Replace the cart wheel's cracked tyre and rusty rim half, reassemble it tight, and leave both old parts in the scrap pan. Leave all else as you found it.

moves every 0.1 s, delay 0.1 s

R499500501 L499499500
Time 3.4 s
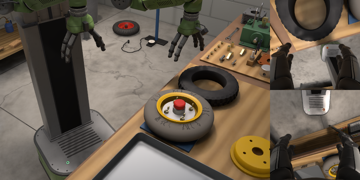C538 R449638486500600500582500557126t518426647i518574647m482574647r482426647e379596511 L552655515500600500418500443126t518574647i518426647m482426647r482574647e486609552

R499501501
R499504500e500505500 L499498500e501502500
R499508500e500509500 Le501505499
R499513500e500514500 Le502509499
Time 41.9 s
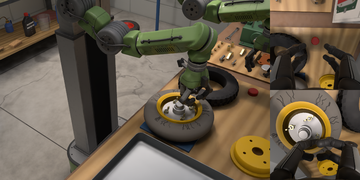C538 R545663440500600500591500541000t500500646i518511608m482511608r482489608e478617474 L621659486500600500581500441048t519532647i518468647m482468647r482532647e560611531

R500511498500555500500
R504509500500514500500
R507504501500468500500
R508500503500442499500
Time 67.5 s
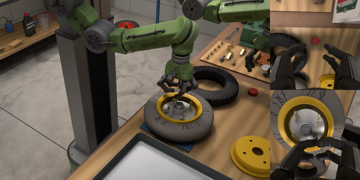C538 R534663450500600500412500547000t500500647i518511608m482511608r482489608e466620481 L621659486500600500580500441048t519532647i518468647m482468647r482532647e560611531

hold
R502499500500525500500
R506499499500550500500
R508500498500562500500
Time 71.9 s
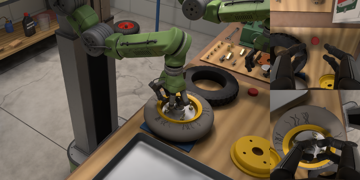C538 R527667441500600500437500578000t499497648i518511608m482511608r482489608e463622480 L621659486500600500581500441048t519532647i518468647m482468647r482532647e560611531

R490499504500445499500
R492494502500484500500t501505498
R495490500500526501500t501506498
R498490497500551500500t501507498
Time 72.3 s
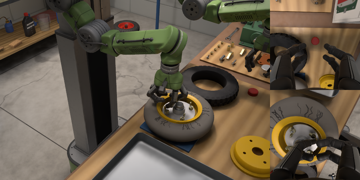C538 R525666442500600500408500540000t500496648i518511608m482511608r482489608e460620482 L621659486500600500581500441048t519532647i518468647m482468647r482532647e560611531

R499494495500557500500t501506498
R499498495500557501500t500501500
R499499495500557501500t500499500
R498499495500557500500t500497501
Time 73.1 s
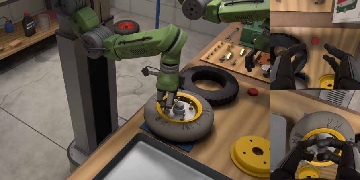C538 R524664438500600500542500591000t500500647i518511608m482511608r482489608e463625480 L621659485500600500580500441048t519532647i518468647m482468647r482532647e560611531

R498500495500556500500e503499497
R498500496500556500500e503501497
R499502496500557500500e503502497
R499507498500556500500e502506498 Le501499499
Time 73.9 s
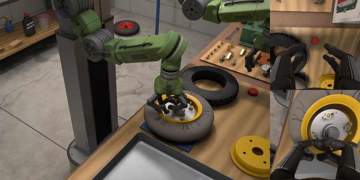C538 R524668435500600500600500497000t500500647i518511608m482511608r482489608e464627479 L621659485500600500581500441048t519532647i518468647m482468647r482532647e560611531

R508499506500437499500
R506500508500436500500t500503499
R504500510500436500500
R501500511500436500500t500504498
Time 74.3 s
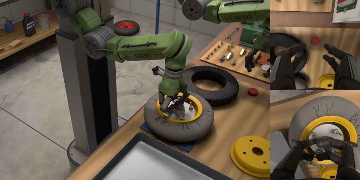C538 R528668437500600500566500575000t500497648i518511608m482511608r482489608e465624479 L621659485500600500580500441048t519532647i518468647m482468647r482532647e560611531

R498500512500437499500t501505498
R495500511500436500500
R492499509500436500500
R490499507500437500500t501505499
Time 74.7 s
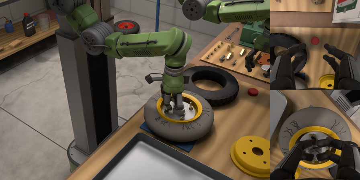C538 R527668440500600500482500598000t500499647i518511608m482511608r482489608e463621480 L621659485500600500581500441048t519532647i518468647m482468647r482532647e560611531

R489499504500445500500
R492494502500486500500
R495489500500532500500t502506498
R497490497500558500500e504501497
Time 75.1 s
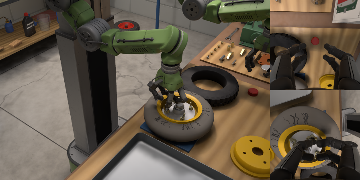C538 R525666442500600500440500580000t499500647i518511608m482511608r482489608e460619482 L621659486500600500581500441048t519532647i518468647m482468647r482532647e560611531

R498494494500564500500
R498498492500564500500t500497501
R499499492500560500500t499496501
R499500496501539501500
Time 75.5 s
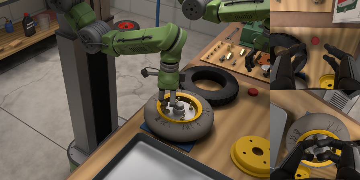C538 R524664439500600500524500597000t501503646i518511608m482511608r482489608e461620481 L621659486500600500581500441048t519532647i518468647m482468647r482532647e560611531

R499499499501516500500
hold
hold
R498499498500524500500
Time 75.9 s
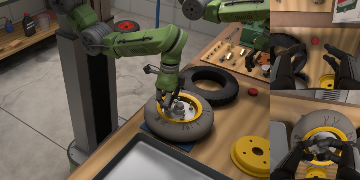C538 R524664438500600500547500588000t500501647i518511608m482511608r482489608e462622481 L621659486500600500580500441048t519532647i518468647m482468647r482532647e560611531

R498500495500550501500
R498501493500563501500
R498502493500563500500e504506496
R498507496500563500500e502506498
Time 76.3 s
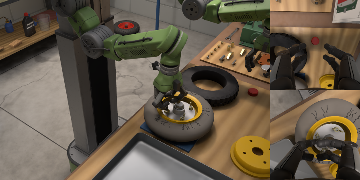C538 R524664436500600500591500541000t500501647i518511608m482511608r482489608e463624479 L621659486500600500581500441048t519532647i518468647m482468647r482532647e560611531

R499511499500555500500
R503508500500514500500
R508502501500468500500
R509500503500442500500
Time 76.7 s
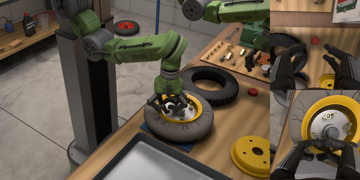C538 R524667435500600500600500497000t500500647i518511608m482511608r482489608e464627479 L621659485500600500580500441048t519532647i518468647m482468647r482532647e560612531

R508500506500437499500
R506500508500436499500
R504500510500436499500
R501500511500436500500t501503499
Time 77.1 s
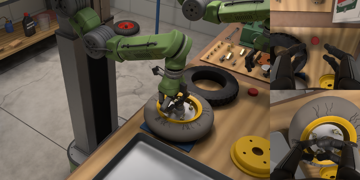C538 R528668437500600500566500575000t500498647i518511608m482511608r482489608e465624479 L621659485500600500580500441048t519532647i518468647m482468647r482532647e560612531

R498500512500436500500
R495500511500436499500t501504499
R492500509500436499500
R490500507500437500500
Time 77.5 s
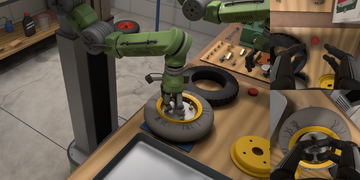C538 R527667441500600500482500598000t500498647i518511608m482511608r482489608e463621481 L621659485500600500581500441048t519532647i518468647m482468647r482532647e560612531

R490499504500445500500t502504499
R492494502500486500500t502505499
R495489500500531500500t502505498
R497489497500558500500
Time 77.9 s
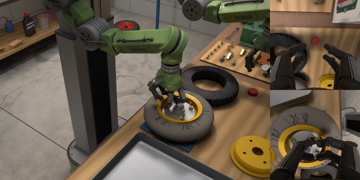C538 R525666442500600500441500581000t500499647i518511608m482511608r482489608e460618482 L621659486500600500581500441048t519532647i518468647m482468647r482532647e560612531

R497493494500564501500t501503499
R498497492500564501500t499498501
R499499492500564500500t499497501
R499500493500564500500
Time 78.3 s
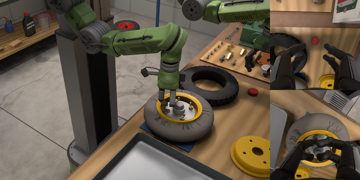C538 R524664439500600500525500597000t501503646i518511608m482511608r482489608e462621481 L621659485500600500580500441048t519532647i518468647m482468647r482532647e560612531

R498500493500563500500e505505496
R497501493500563500500
R497502493500563500500
R498507496500564500500
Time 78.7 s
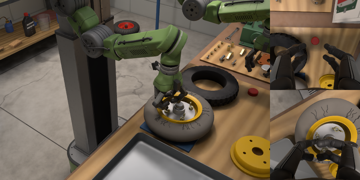C538 R523664436500600500591500541000t500500647i518511608m482511608r482489608e463624480 L621659486500600500580500441048t519532647i518468647m482468647r482532647e560612531

R500511499500556500500
R504509500500514500500
R508503501500468500500
R509499503500442500500
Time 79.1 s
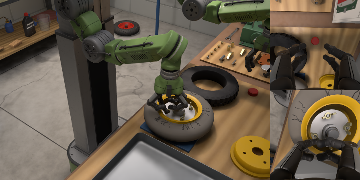C538 R525668435500600500600500497000t500500647i518511608m482511608r482489608e464628479 L621659485500600500581500441048t519532647i518468647m482468647r482532647e560612531

R507499506500436500500
R505500508500436499500
R504500510500436499500
R501500511500436500500t501503499
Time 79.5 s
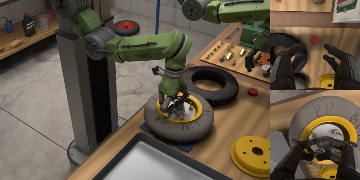C538 R528668437500600500566500575000t500498647i518511608m482511608r482489608e465625478 L621659485500600500580500441048t519532647i518468647m482468647r482532647e560612531

R498499512500436500500
R495499511500437500500t501504499
R492500509500436500500
R490500506500436500500t501505499
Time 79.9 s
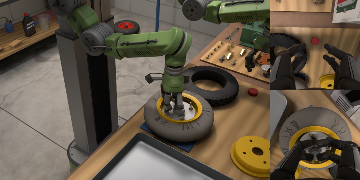C538 R528667441500600500482500598000t500498647i518511608m482511608r482489608e463622480 L621659486500600500581500441048t519532647i518468647m482468647r482532647e560612531

R489499504500445500500
R492493502500487500500
R495488500500532500500t502505498
R497489497500558500500
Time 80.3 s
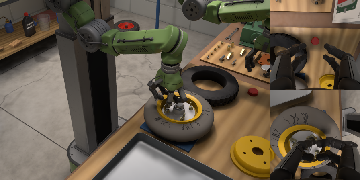C538 R525666442500600500441500580000t499500647i518511608m482511608r482489608e460619482 L621659486500600500581500441048t519532647i518468647m482468647r482532647e560612531

R497494494500564500500
R498498492501564501500t500498501
R499499492501564501500t499497501
R499499492500564500500t499497501
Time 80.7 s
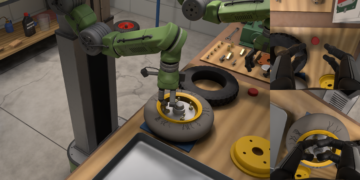C538 R524664439500600500525500597000t501503646i518511608m482511608r482489608e462622481 L621659486500600500580500441048t519532647i518468647m482468647r482532647e560612531

R498500493500563500500e504504496
R497501493500563500500e503500497
R497502494500564500500e503500497
R498507496500564500500e502507498 Le501499499
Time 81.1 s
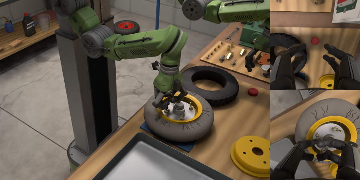C538 R524664436500600500591500541000t500501647i518511608m482511608r482489608e463624479 L621659486500600500581500441048t519532647i518468647m482468647r482532647e560611531

R499511499500555500500
R504509500500513500500
R508504501500468500500
R509500503500443500500
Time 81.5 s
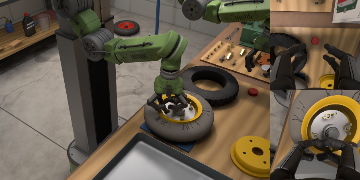C538 R524668435500600500600500497000t500500647i518511608m482511608r482489608e464627479 L621659486500600500581500441048t519532647i518468647m482468647r482532647e560611531

R508499506500437500500
R506499508500436499500
R504499510500436499500
R501500511500436499500t501503499
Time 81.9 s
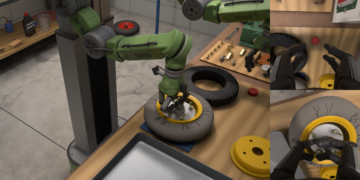C538 R528667437500600500566500575000t499498648i518511608m482511608r482489608e465624479 L621659485500600500580500441048t519532647i518468647m482468647r482532647e560611531

R498500511500436500500t501504499
R495499511500436500500
R492500509500437500500t501505498
R490500507500437500500
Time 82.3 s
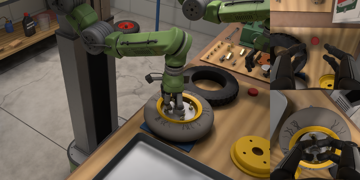C538 R527667441500600500482500598000t499498648i518511608m482511608r482489608e463621480 L621659485500600500581500441048t519532647i518468647m482468647r482532647e560611531

R489499504500445500500t502505498
R492493502500486500500t502505498
R495488500500532500500
R497489497500558500500
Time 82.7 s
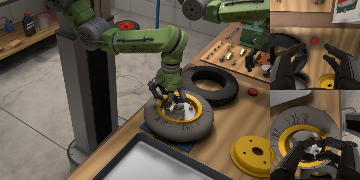C538 R525665442500600500449500586000t501502646i518511608m482511608r482489608e460618482 L621659486500600500581500441048t519532647i518468647m482468647r482532647e560611531

R497494494500564500500
R498497492500564500500t499498501
R499499492500560501500t499497501e506504495
R499500496500539500500t499497501
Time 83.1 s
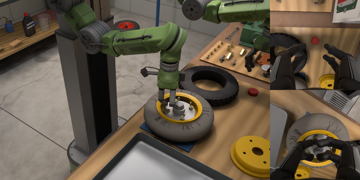C538 R524663439500600500525500597000t501502646i518511608m482511608r482489608e461621481 L621659485500600500580500441048t519532647i518468647m482468647r482532647e560611531

R499500499500516500500
hold
hold
R499499498500524500500
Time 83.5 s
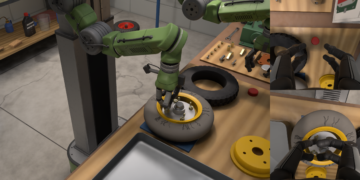C538 R524664438500600500547500588000t500500646i518511608m482511608r482489608e462621481 L621659486500600500581500441048t519532647i518468647m482468647r482532647e560611531

R498499494500549500500
R498500492500562500500
R498503493501563500500
R498508496501563500500e503508497
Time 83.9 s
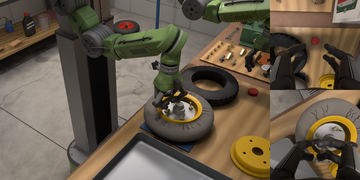C538 R524664436500600500591500541000t500500646i518511608m482511608r482489608e463624480 L621659486500600500581500441048t519532647i518468647m482468647r482532647e560611531

R499511499500556500500e501507499
R503508501500514500500e503502499
R508503501500468500500e506498497
R510499503499442499500e506494497
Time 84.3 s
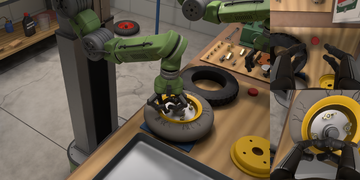C538 R524667435500600500600500497000t500500646i518511608m482511608r482489608e464626479 L621659485500600500580500441048t519532647i518468647m482468647r482532647e560612531

R508500506500437499500e503492500 Le501498500
R506500508500436500500
R503500509500436500500t500503499
R501499511500436499500t501504499
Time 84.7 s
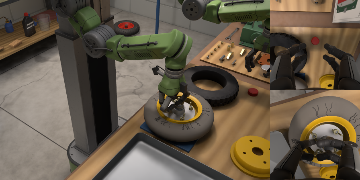C538 R528667437500600500566500575000t500498647i518511608m482511608r482489608e465623479 L621659485500600500580500441048t519532647i518468647m482468647r482532647e560611531

R498499512500437499500
R495500511500437500500t501505499
R492500509500436500500
R490500507500436500500t501505499
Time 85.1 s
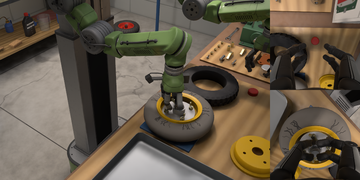C538 R527667441500600500482500598000t499498647i518511608m482511608r482489608e463620481 L621659485500600500581500441048t519532647i518468647m482468647r482532647e560611531

R489499504500445500500
R492494502500486500500t502505498
R495488500500532500500
R497489497500559500500t502505498
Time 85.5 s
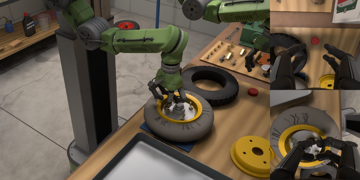C538 R525666442500600500440500580000t500500647i518511608m482511608r482489608e460617482 L621659486500600500581500441048t519532647i518468647m482468647r482532647e560611531

R497493494500565500500
R498498492500564501500t500498501
R499499492500563501500t499497501
R499500493500563500500t499497501
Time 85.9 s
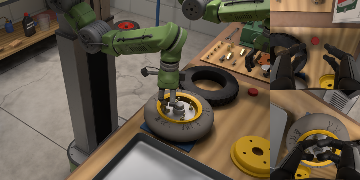C538 R524663439500600500525500597000t501503646i518511608m482511608r482489608e462620481 L621659485500600500580500441048t519532647i518468647m482468647r482532647e560611531

R498499493500564500500
R497500493500564500500
R497502493500563500500e504505496
R498508496500563500500e502504498
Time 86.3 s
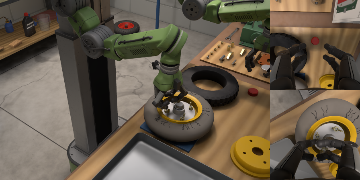C538 R523664436500600500591500541000t500501647i518511608m482511608r482489608e463624479 L621659486500600500580500441048t519532647i518468647m482468647r482532647e560611531

R500511499500555500500
R504509500500514500500
R508503501500468500500
R509500503500442500500
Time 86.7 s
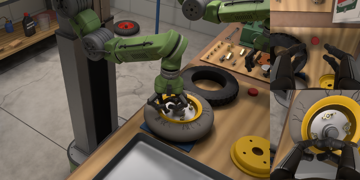C538 R525667435500600500600500497000t500500647i518511608m482511608r482489608e464626479 L621659485500600500580500441048t519532647i518468647m482468647r482532647e560612531

R507499506500437499500
R506499508500436499500
R504500510500436499500
R501500511500436500500t501503499
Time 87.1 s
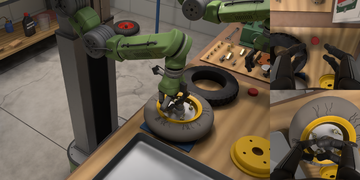C538 R528667437500600500566500575000t500498647i518511608m482511608r482489608e465623479 L621659485500600500580500441048t519532647i518468647m482468647r482532647e560611531

R498500511500437500500t501504499
R495499511500436500500
R492499509500436500500t501504498
R490500507500436500500t502505498
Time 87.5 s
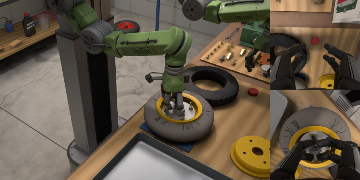C538 R528667441500600500482500598000t499498648i518511608m482511608r482489608e463620480 L621659485500600500581500441048t519532647i518468647m482468647r482532647e560612531

R489499504500445500500
R491493502500486500500
R495488500500532500500
R497489497500558500500t501505498
